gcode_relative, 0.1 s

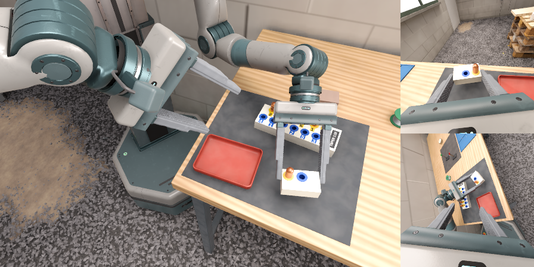R 566 -10 1113, 5 66 -75, 2 -75 -66, 77. L 679 137 894, 64 -50 -58, -64 -77 -4, 80. Camera 826 -166 1451, -54 25 -80, 51 86 -7

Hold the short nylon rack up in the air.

T2 G91 G1 X-6.3 Y-1.3 Z8.1 A3.0 B-2.3 C-1.0 S69.7
